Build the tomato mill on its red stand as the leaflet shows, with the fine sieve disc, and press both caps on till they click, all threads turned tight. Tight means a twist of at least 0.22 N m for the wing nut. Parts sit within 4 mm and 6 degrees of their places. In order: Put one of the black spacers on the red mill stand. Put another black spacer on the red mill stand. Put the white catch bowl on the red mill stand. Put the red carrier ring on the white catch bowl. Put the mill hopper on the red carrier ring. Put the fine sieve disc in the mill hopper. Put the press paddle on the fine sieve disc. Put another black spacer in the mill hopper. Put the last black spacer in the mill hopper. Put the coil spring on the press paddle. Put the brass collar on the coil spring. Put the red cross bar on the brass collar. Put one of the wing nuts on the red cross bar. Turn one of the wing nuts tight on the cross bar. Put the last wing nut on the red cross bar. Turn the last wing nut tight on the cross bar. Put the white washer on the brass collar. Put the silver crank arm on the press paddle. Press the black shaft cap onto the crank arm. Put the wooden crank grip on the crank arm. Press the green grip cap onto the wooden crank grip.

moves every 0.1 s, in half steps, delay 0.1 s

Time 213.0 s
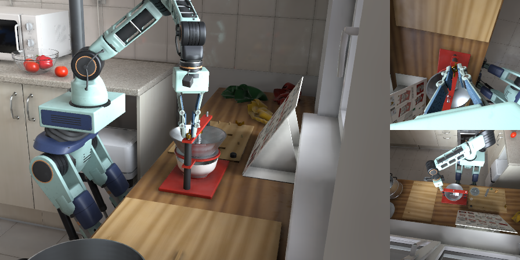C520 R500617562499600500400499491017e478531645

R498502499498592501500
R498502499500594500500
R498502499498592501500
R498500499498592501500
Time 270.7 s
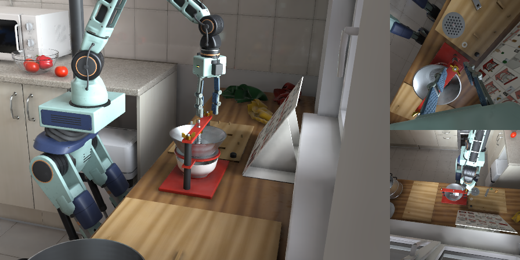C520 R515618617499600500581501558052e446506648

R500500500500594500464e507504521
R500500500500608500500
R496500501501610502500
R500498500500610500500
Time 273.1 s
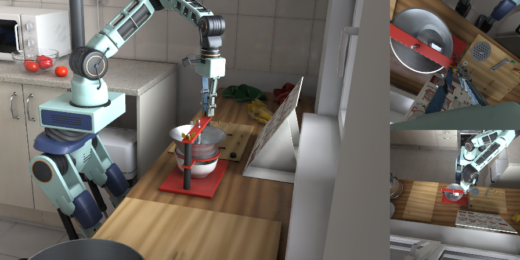C520 R516618617500600501457499590017e467531687

R495500495498612501500e525550524
R495500497498610501500
R495500497499608502500
R495500497499592502500e520542513
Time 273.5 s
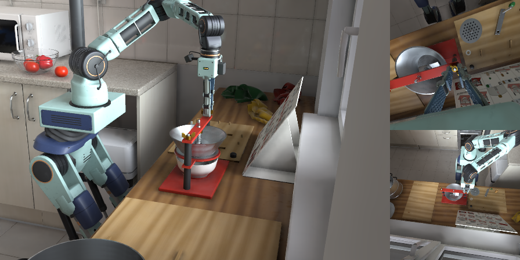C520 R516618617500600501539499592017e472541692

R496500499499570502500
R496500499499538502500
R496500499501514502500
hold
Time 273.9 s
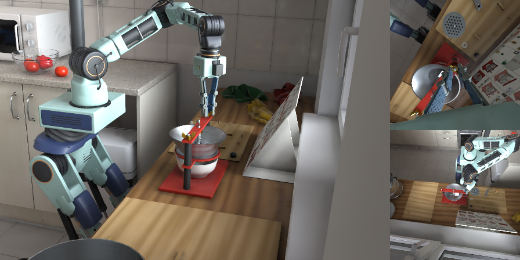C520 R516618617500600500580500560017e474547694

hold
R500500500500500500500
hold
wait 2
R498500501501486502535
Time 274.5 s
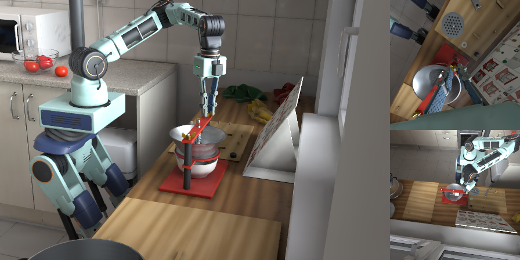C520 R516618617500600500581500559017e475548694

R496500501501470502500
R496500501501438502500
R498500501500404500500e481464490
R500498500500392500500
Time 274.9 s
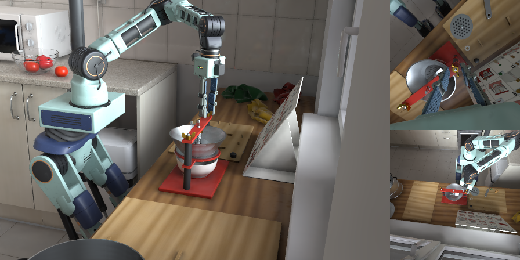C520 R515618617499600500555500584041e473544693

R501500502500390500500
R501500502502388499500e476454479
R498500501502388499500
R499500498500388500500
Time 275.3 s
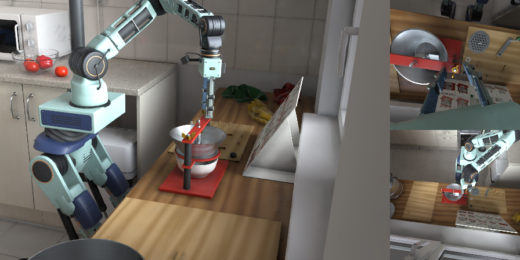C520 R515619617499600501474499597052e468535689

R500500500500388500500e474456472
R501498502500390500500
R501498502500390500500
R500500500502390499500e474462463
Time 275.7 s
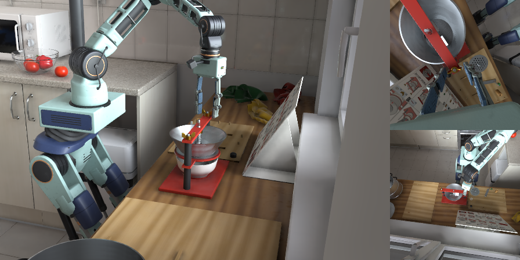C520 R515619617499600500410499544052e462525683

R499500498502390499500
R500500500500390500500
R500498500500388500500e475470461
R500498500502388499500
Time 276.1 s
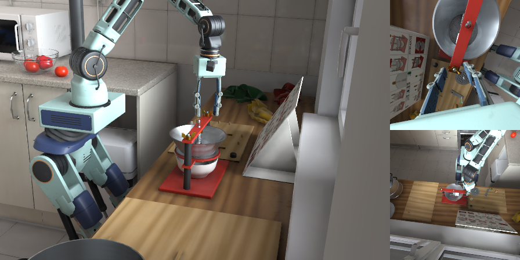C520 R515619617499600500407499462052e457516674

R500500500502390499500e480476462
R500500500500390500500
R500500500500390500500
R500498500500390500500e486486469
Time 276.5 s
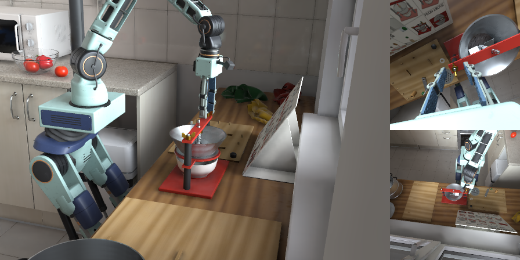C520 R515619617499600500468500405052e452511665

R500498500500390500500
R500500500500392500500
R499500498500390500500
R500500500502388499500e490494478
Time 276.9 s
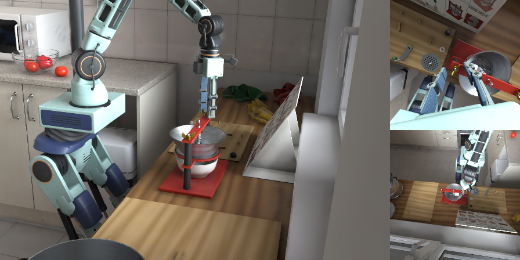C520 R515619617499600500549500413052e449508658

R500500500502388499500
R500500500500390500500
R500500500500390500500
R500500500500390500500
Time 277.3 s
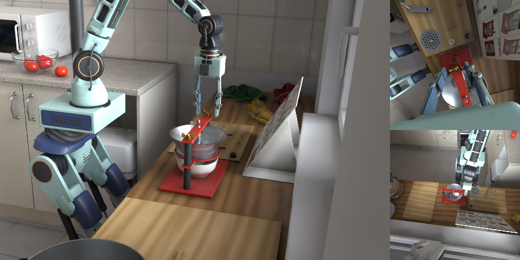C520 R515619617499600500598501480052e447507653

R500500500500394500500
R500498500500410500500e496496491
R500500500500430500500
R500500500500462500500
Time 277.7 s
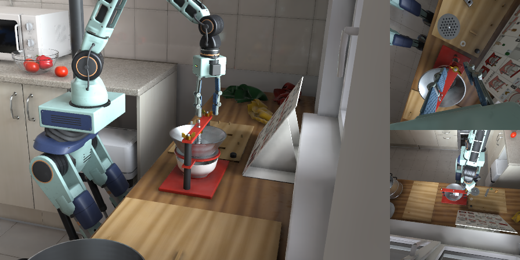C520 R515618617499600500586501551052e446506649

R500500500500488500500
R500500500
hold
R500500500500502500460
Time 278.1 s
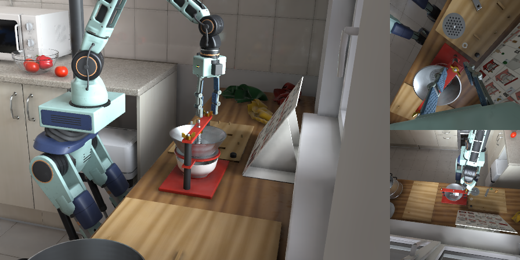C520 R515619617499600500580501560052e446506648

R500500500500512500460
R500500500500528500460
R500500500500562500465
R500500500500594500500
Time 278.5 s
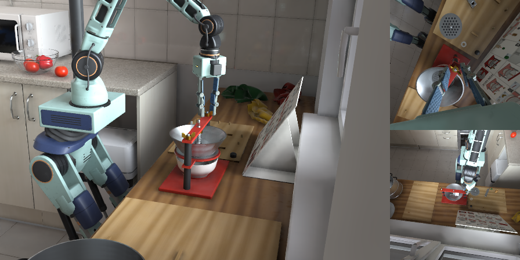C520 R515619617499600500589501546027e446506649

R498500501500608500500e506504521
R498500499500612500500
R498500501500610500500
R498500499500610500500e510506524
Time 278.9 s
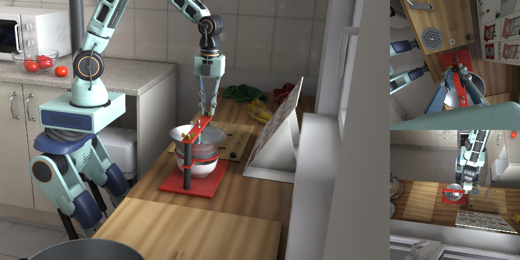C520 R515619617499600500594501466017e447507652

R498500501501610502500
R498500501499610502500
R498500501499612502500
R498500499500610500500e512512530
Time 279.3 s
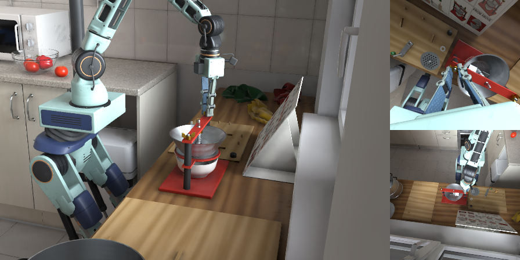C520 R515619617499600500538500407017e449508657

R498500499500610500500
R498500501500610500500
R498500501501610502500e518518539
R498500501501610502500
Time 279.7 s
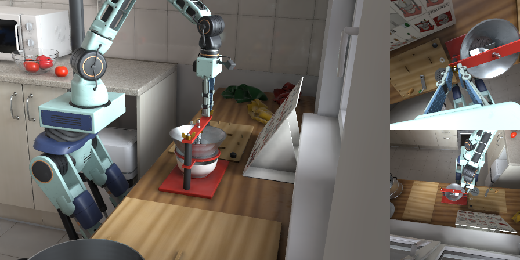C520 R515619617500600501456500410017e451511664

R498500501499610502500
R498500499498610501500e522526544
R498500499498612501500
R498500499498608501500
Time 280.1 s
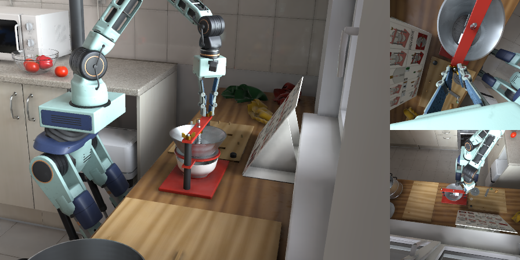C520 R515619617500600501404500473017e456516673

R498500501498592501500e522532538
R498500499500572500500
R498500499500564500500
R498500499499562502500
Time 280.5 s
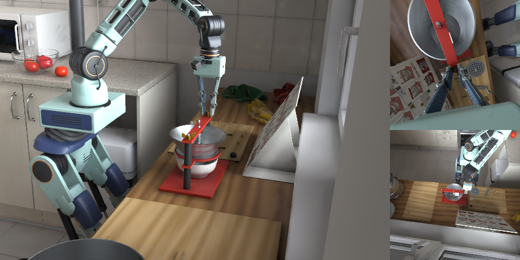C520 R515619617500600501407500536017e460522680

R496500501499564502500e519530526
R496500501500562500500
R498500501500500500500
hold
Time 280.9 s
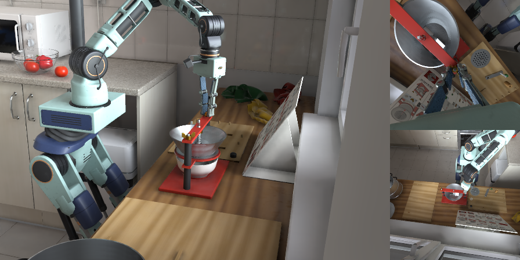C520 R515619617500600500428500569018e463527685

hold
hold
hold
R501500502500498500517
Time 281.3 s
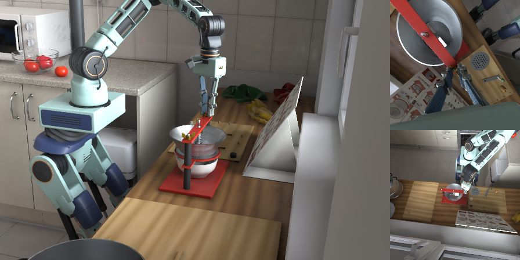C520 R515619617499600500422499562017e463525684

hold
R500498500
hold
hold
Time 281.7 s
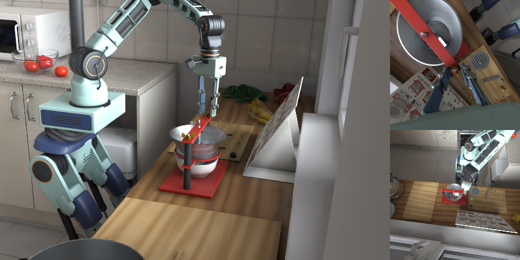C520 R515618617499600500421499562034e463525684

R500486500
R500464500
R503454510498496501500
R511458526497490503500
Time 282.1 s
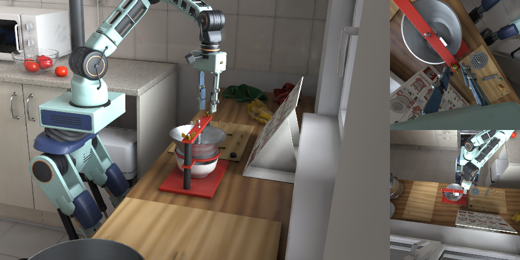C520 R515613617499600500421500561034e461524683

R518488547495484503500
R525532564493476504500e498522540
R525570564493476504500e509536543
R522590554495480503500e516540537
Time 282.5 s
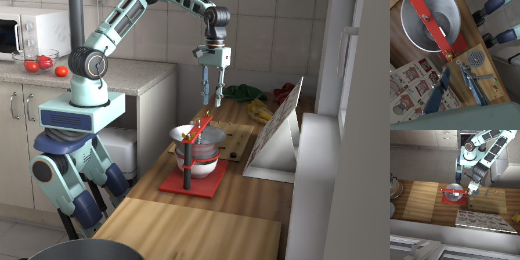C520 R520615628497600495413500549034e458525689

R513590536497486503500
R507580521498492501500
R504572509499496498500
R501564502
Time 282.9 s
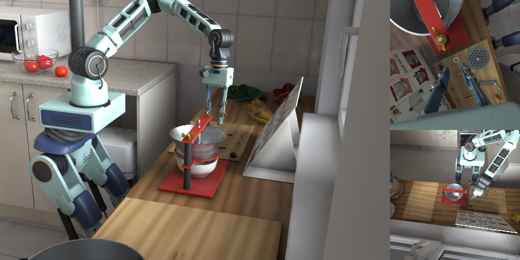C520 R522634635496600492409499541034e463533695

R500560500
R500558500e520528505
R500546500
R500528500
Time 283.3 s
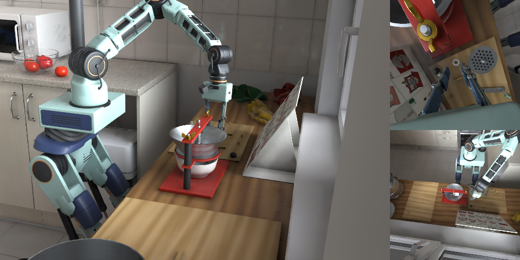C520 R522647635496600492409499541034e467539696

R500514500
R498508501
hold
hold
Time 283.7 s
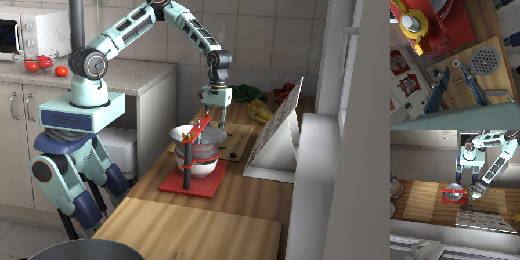C520 R522650635496600492409500541034e469541696

R502504499500500500509
R500520500
R496538501
R494544502
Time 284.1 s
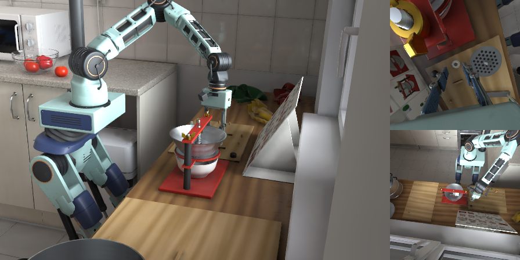C520 R522653635496600492409500541043e469541696

R496540499
R498530501
R500518500
R500510500
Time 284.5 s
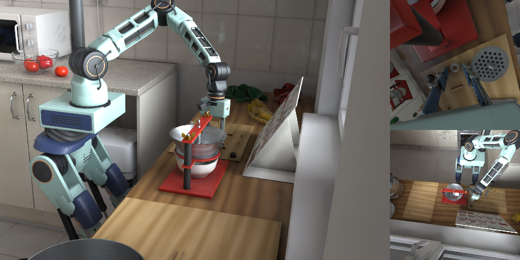C520 R521661635496600492409500541043e472545695

R499506498
hold
hold
R500502500500500500490
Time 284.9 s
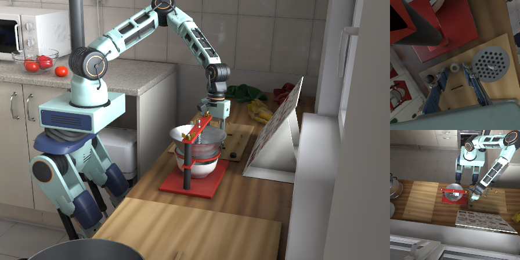C520 R522661635496600492409500541043e473545695

R500498500498502501490
R500498500498502501490
R500498500500500500486
hold
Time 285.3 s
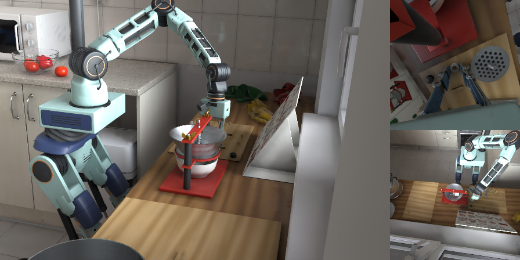C520 R521661635496600492409500541029e473545695

hold
R500504500
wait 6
R500500500
hold
hold
hold
R500500500500500500524
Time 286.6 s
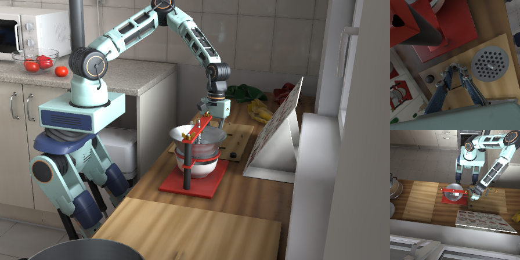C520 R521661635496600492409500541019e472545695

hold
hold
hold
hold
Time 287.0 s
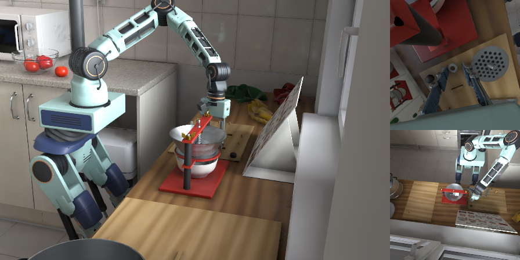C520 R521661635496600492409500541043e472545695

hold
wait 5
R502502499
R503502497
R505504495
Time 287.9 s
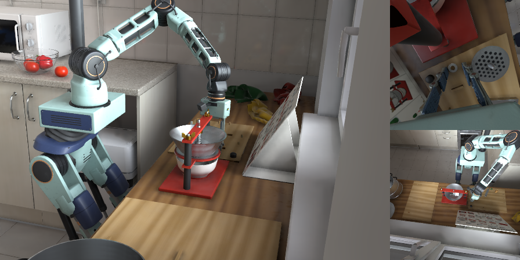C520 R522661635496600492409500541043e473545695

R507504496
R506502498
R500500500
hold
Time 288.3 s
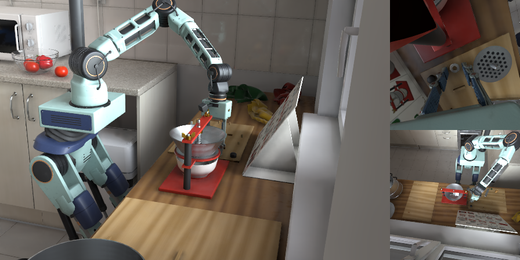C520 R523661635496600492409499541043e474546694

hold
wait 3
R502500499500500500476
hold
R502502499
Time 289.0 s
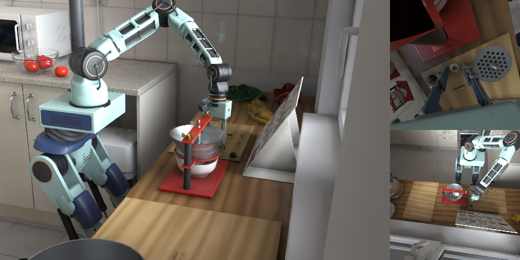C520 R523661635496600492409500541037e473546694

hold
hold
hold
hold
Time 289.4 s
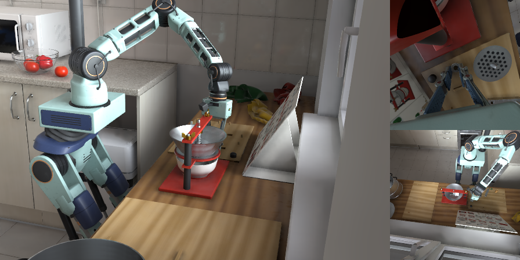C520 R523661635496600492409499541020e474546694

R498506501500500500497
hold
R498506501500500500496
R498508501500500500509
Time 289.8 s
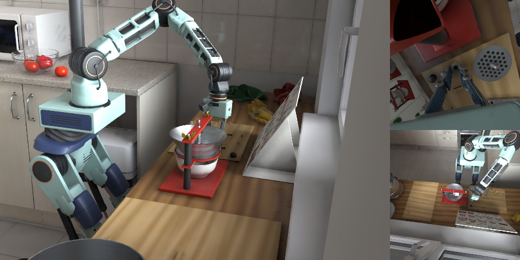C520 R523660634496600492409500541019e474546694

R498508501
hold
hold
hold
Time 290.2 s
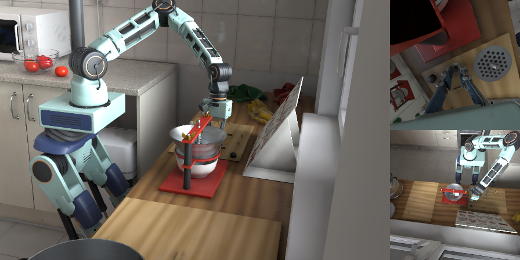C520 R523661634496600493409499541019e474546694

hold
hold
hold
R500500500
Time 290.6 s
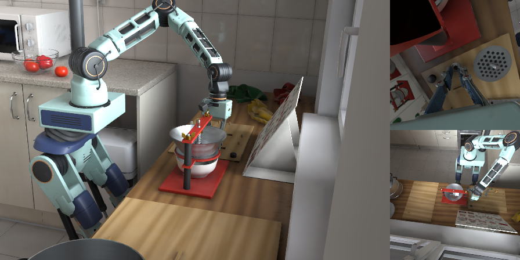C520 R523661634496600493409499541019e474546694

hold
hold
hold
hold
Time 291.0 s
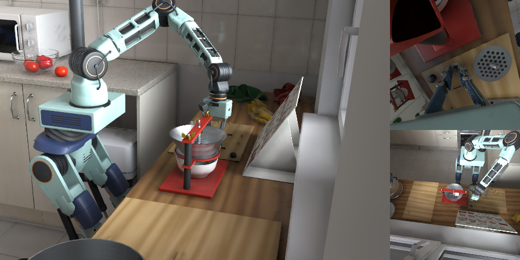C520 R523661634496600493409499541019e474545694

R500496500502498499500
R498490501503494497500
R496490501507492496500
R497494503509492496500
